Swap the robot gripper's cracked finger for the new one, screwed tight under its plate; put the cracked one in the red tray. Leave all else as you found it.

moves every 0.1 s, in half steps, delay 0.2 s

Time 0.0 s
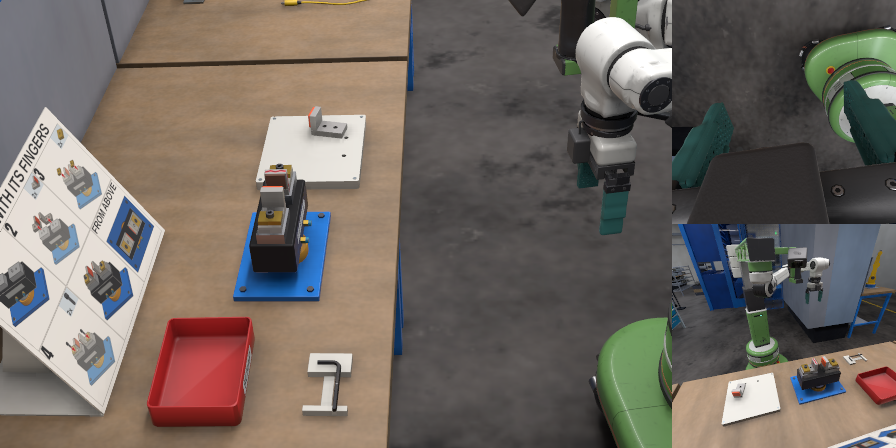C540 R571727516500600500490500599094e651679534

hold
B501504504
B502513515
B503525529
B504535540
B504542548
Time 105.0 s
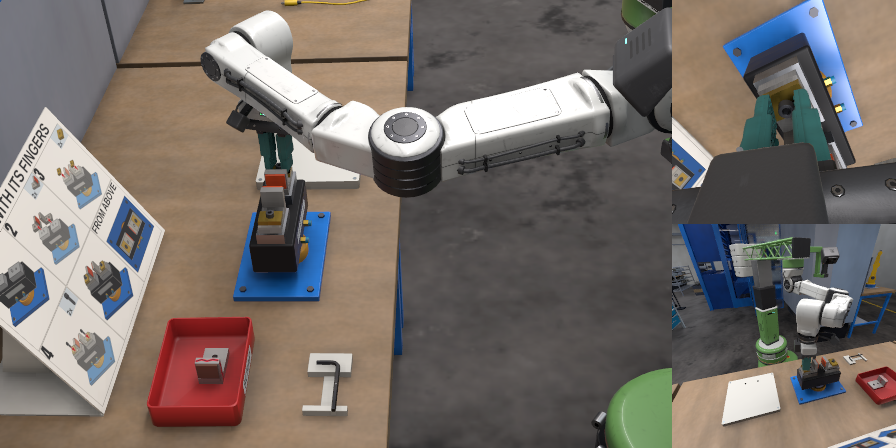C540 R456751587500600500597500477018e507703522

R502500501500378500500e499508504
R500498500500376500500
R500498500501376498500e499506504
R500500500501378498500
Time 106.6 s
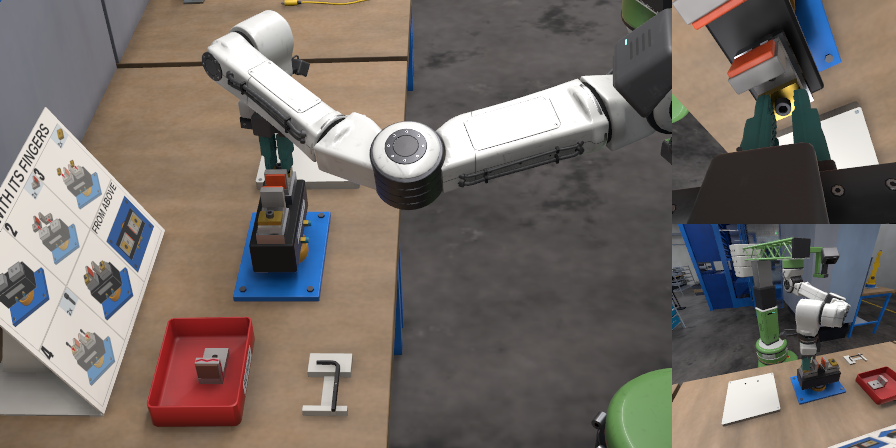C540 R456752587500600500406500534014e507710524

hold
R499498502500510500500
R499498502500550500500
R499498502500596500500e500488497
R497498500502618501500
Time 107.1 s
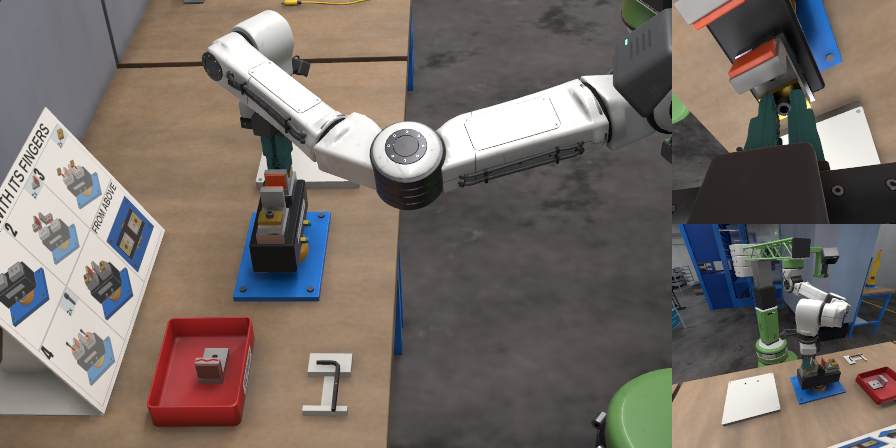C540 R456752587500600500407500537012e507710524

R497500500502624501500
R497500500502624501500e499486494
R496500502502624501500
R496500502500624503500
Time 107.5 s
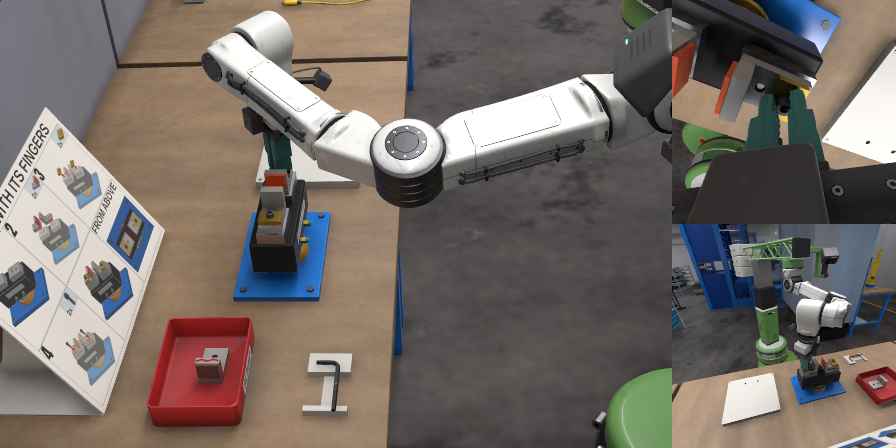C540 R456752586501600500459500591012e507708523

R498500503500624503500e500486497
R496500505502624501500
R496498505502626501500
R496498505502626501500
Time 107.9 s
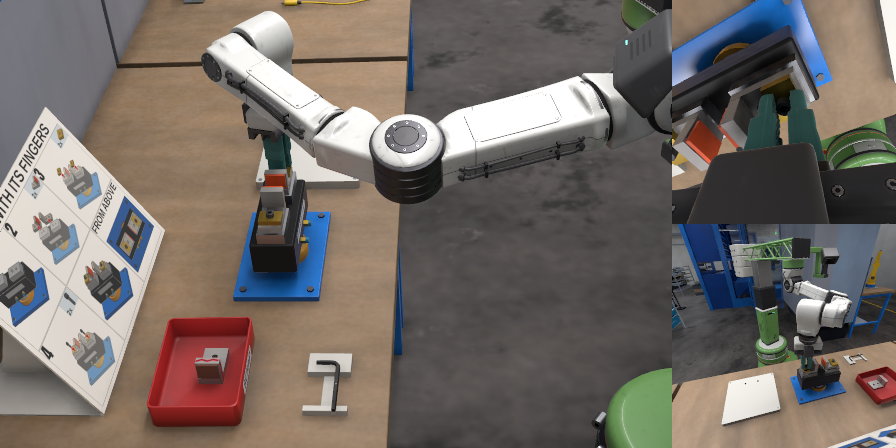C540 R456752586500600500545500589012e507705522

R498498506502624501500e501488496
R498498506502624501500
R498498506502626501500
R500498507503626500500e501492498
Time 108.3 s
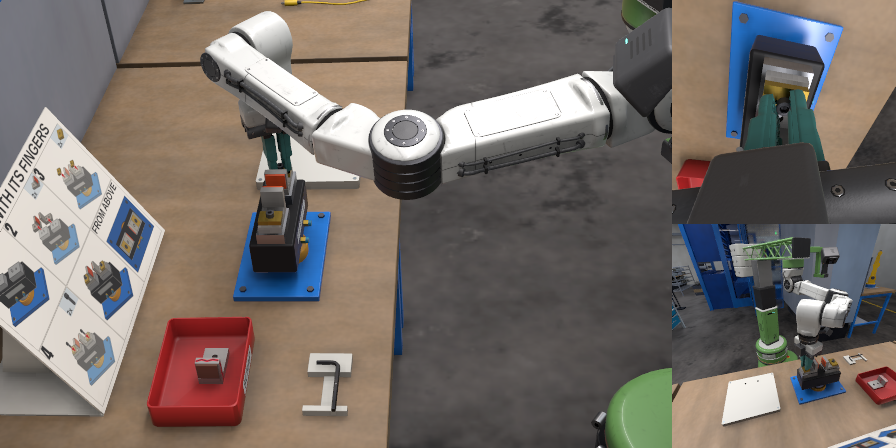C540 R456752586501600499598500520012e507703522

R501498506503624500500
R501500506503624500500
R501498506503626500500e500498500
R501498506503626500500
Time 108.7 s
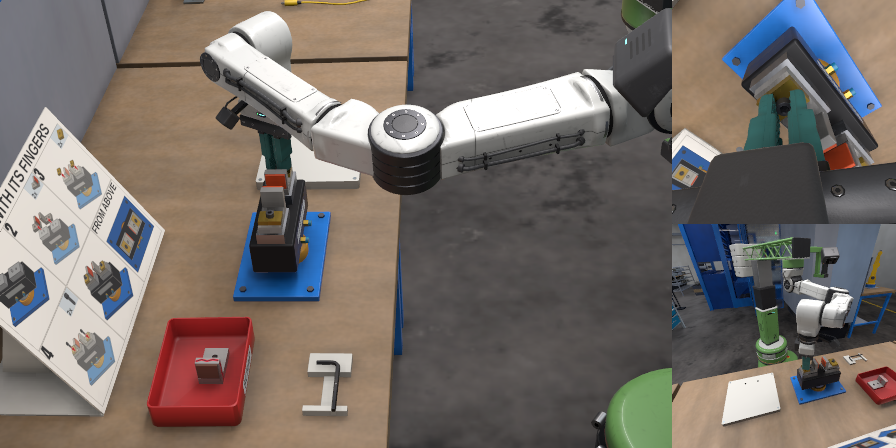C540 R456752586500600499577499436012e507702522

R502500504503624500500e501490496
R502500504502624501500
R502500504500616500510
R502498504501574498506
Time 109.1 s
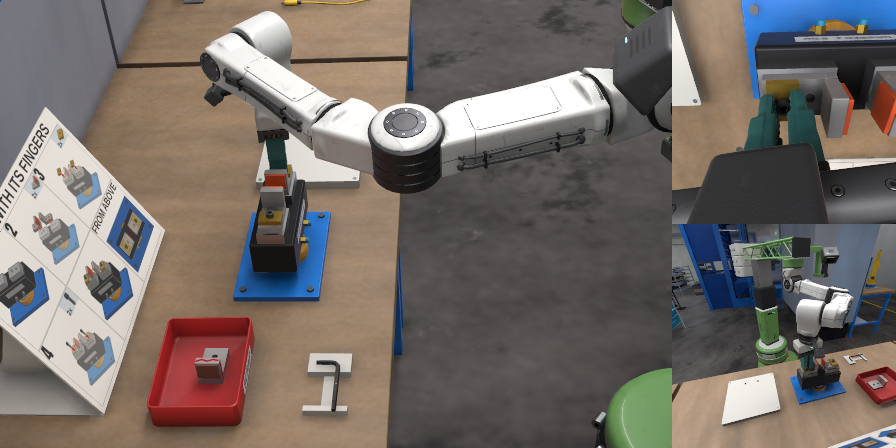C540 R456752586500600500498500400012e507701522

R502498504501530498500
R502500501
hold
hold
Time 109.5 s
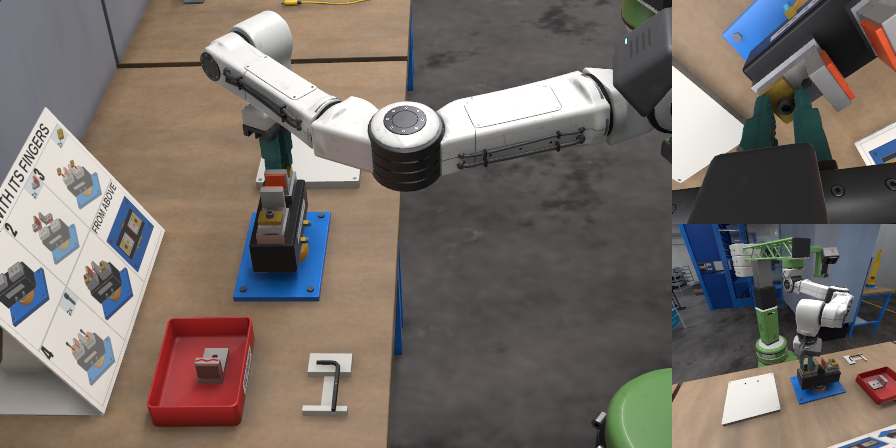C540 R456752587500600500445500417022e507701522

hold
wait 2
R500498500500450500500
R500498500500400500500e500500500
R500500500500380500500
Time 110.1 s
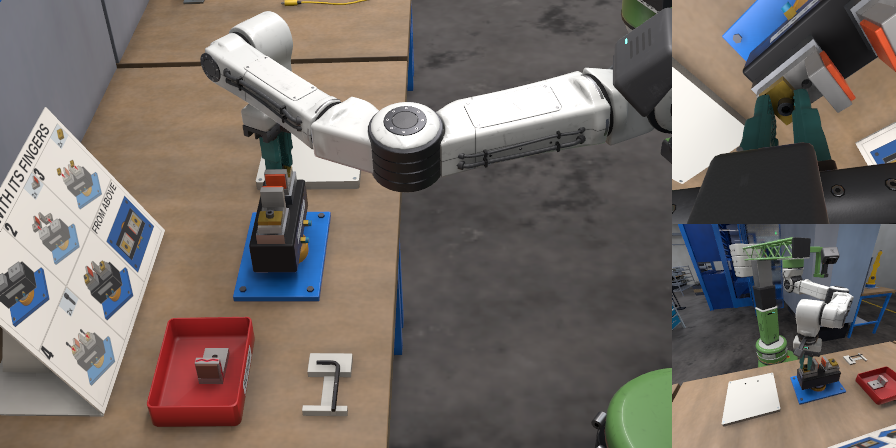C540 R456752587500600500445500417018e507701522

R500500500500378500500
R502500501500376500500e500504500
R502498501500376500500
R500498500500378500500
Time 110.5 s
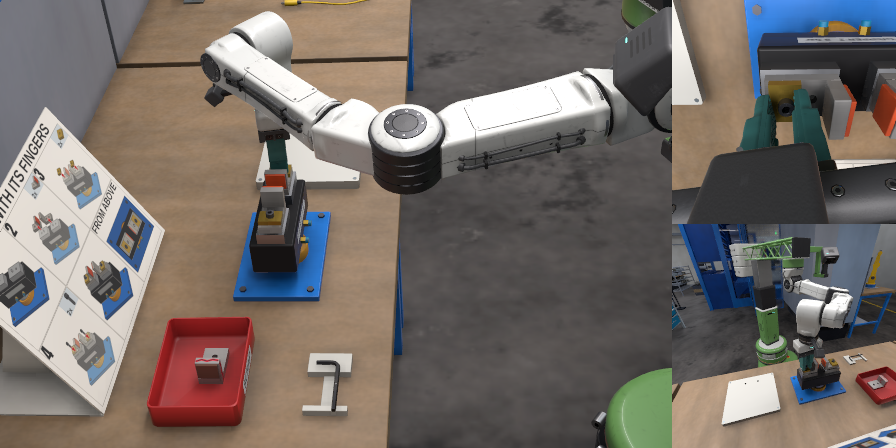C540 R456752586500600500521500402018e507702522

R500500500500378500500e500502500
R500500500498378499500
R500498500498378499500
R500500500500376500500e499510504
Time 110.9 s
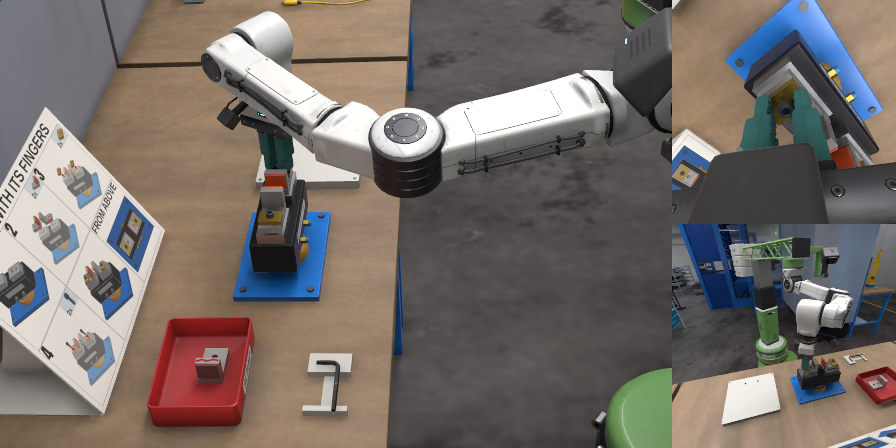C540 R456752587500600500590500456018e507703522

R500500500500376500500
R501498498500378500500e500504500
R500498500500378500500
R500498500500378500500
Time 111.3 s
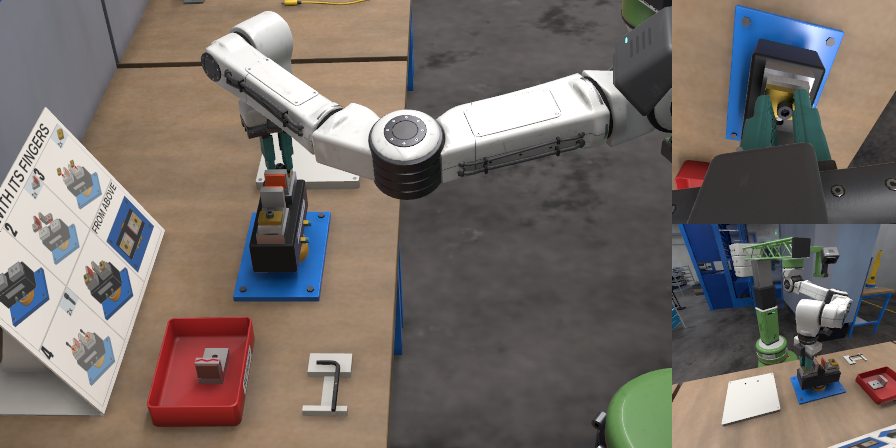C540 R456752587500600500590500543018e507705523

R502500501500378500500e499508504
R502500501500376500500
R500500500500376500500e501504498
R500500500500378500500
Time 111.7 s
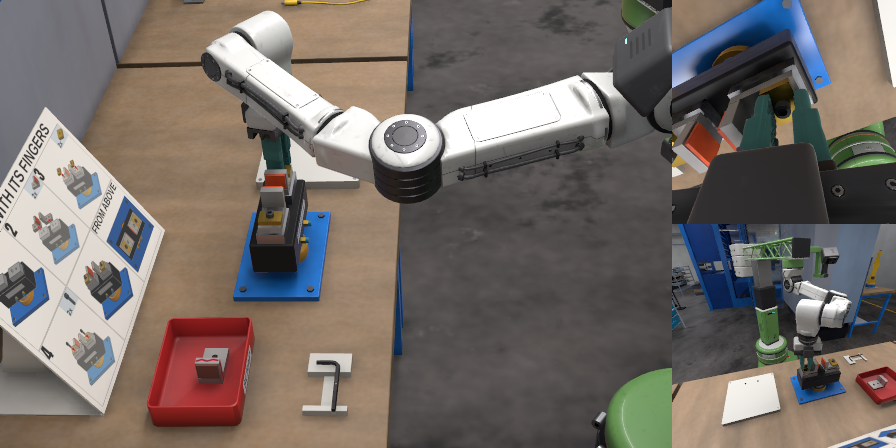C540 R456752587500600500523500597018e507706523

R501498498500378500500
R500498500500378500500
R500500500500386500482e502508501
R502500501500428500500
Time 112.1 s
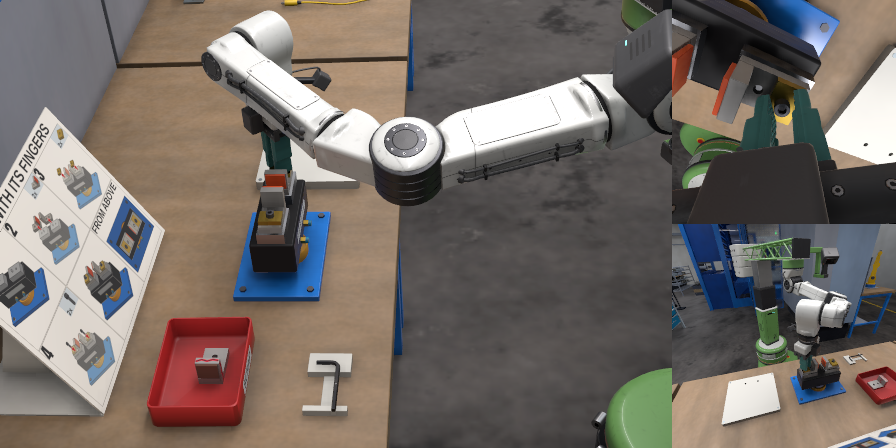C540 R456752587500600500438500579018e507708524

R500498500500472500500
R500500500
hold
hold
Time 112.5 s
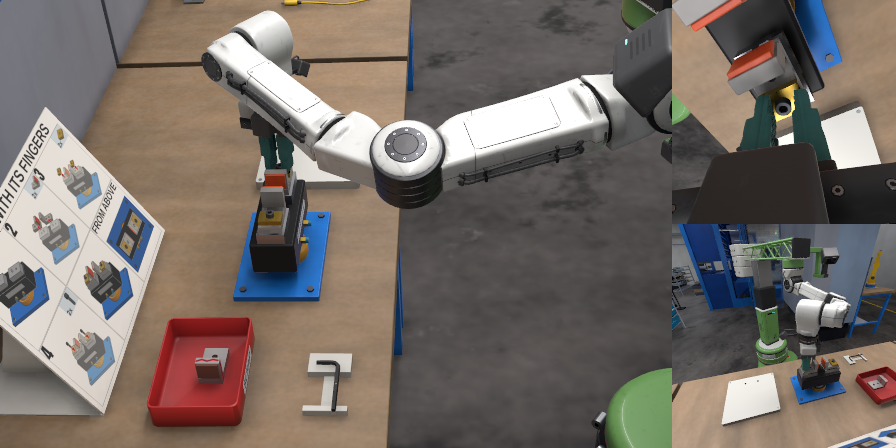C540 R456752587500600500406500535017e507709524

R499500502502508501500
R499500502502550501500
R499500502500596500500
R497500500499620502500e498486499
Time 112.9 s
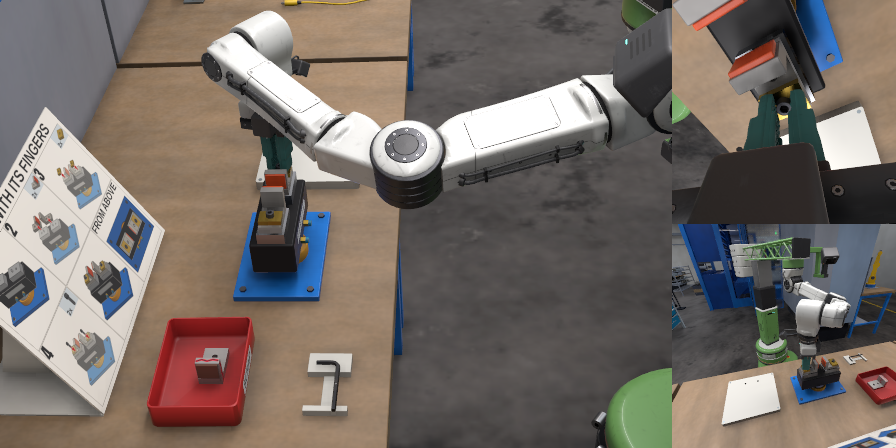C540 R456752586500600500407500536012e507709524

R497500500502624501500
R497500500502624501500
R496500502502624501500e500488497
R496500502500624503500
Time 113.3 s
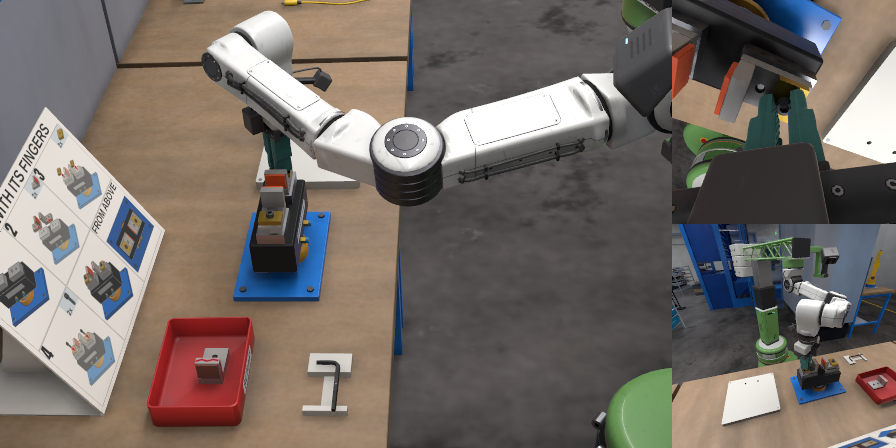C540 R456752586501600500459501591012e507708523

R498500503500624503500
R498500503502626501500e498488499
R496500505502626501500
R496500505502624501500
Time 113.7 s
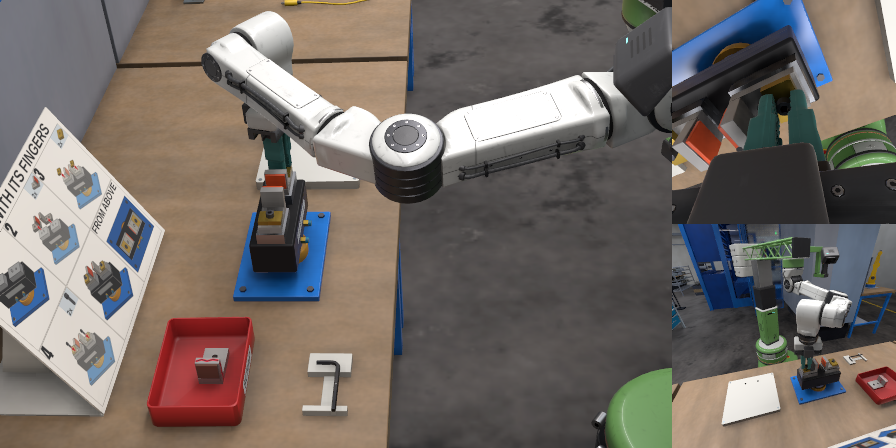C540 R456752586500600499545500589012e507706523

R498500506502624501500e501494498
R499500504502626501500
R500500503502626501500e498492499
R500500503502624501500
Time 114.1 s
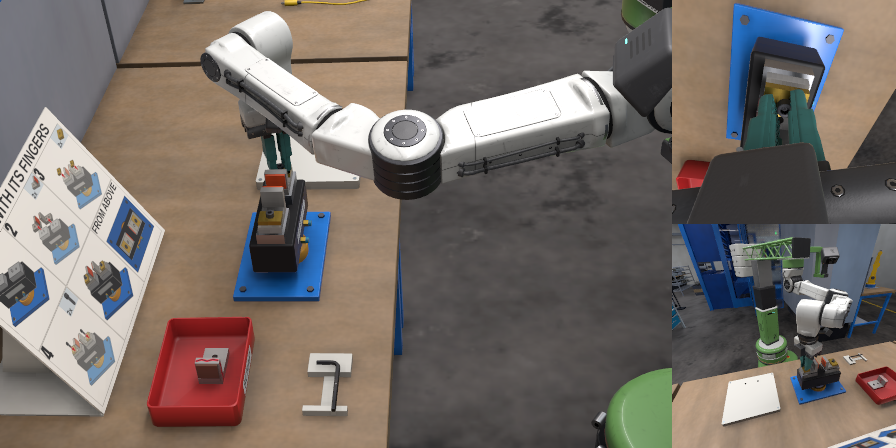C540 R456752586500600499598500520012e507704523

R500500503502624501500e498492499
R500500503500626500500
R499500504500626500500
R499500504502624501500e499494502
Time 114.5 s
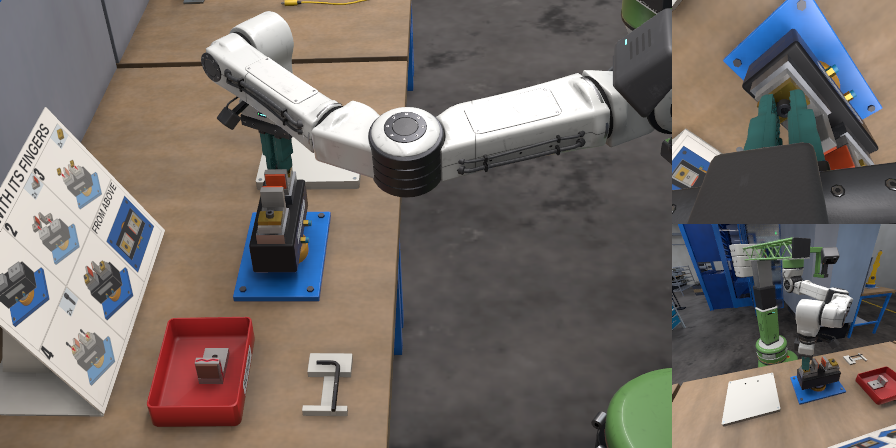C540 R456752586500600500577500436012e507702522

R498500503503624500500
R498500503503626500500
R498500503502618501510e500490497
R499500504502574501506
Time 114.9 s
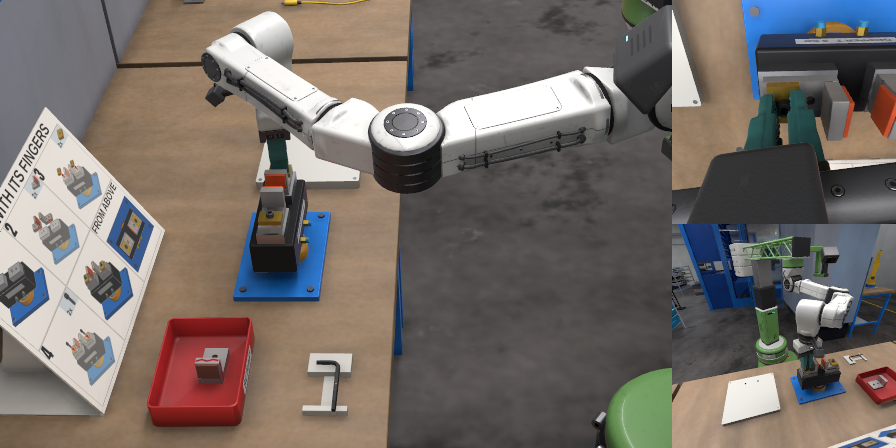C540 R456752586500600500498500400012e507701522

R499500504502530501500
hold
hold
hold
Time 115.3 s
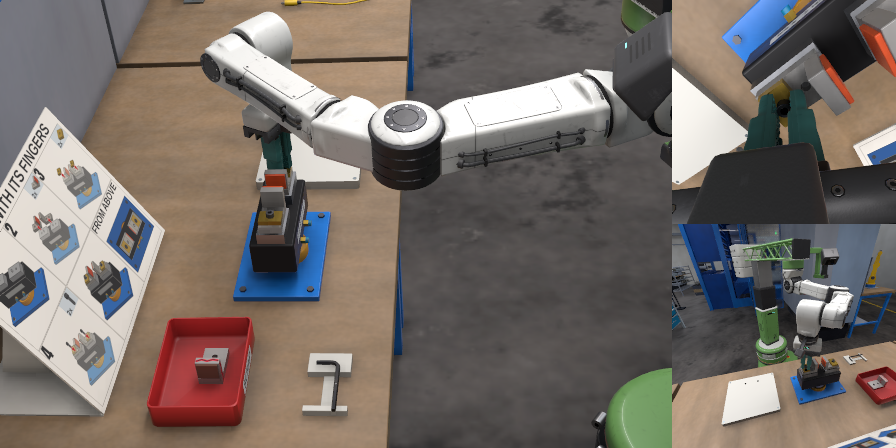C540 R456752586501600500446500416012e507700522

hold
hold
R500498500500452500500
R500498500500402500500
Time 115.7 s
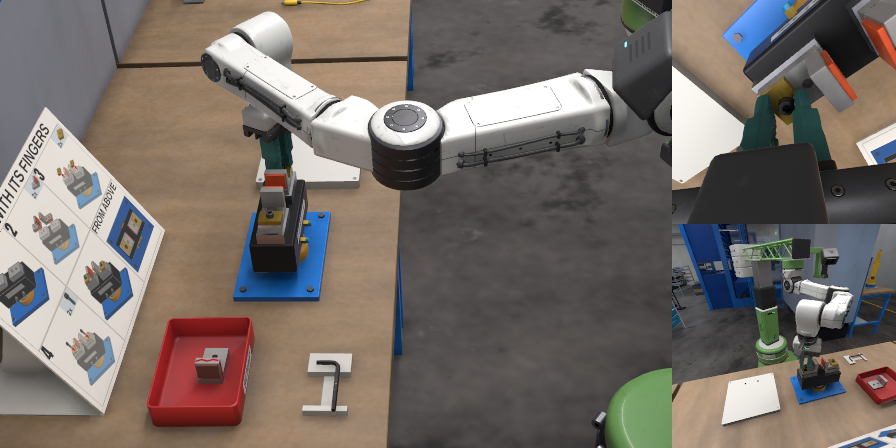C540 R456752587500600500445500417018e507700522

R500498500500382500500e500502500
R500498500500382500500
R500500500500380500500e499498502
R500500500500380500500
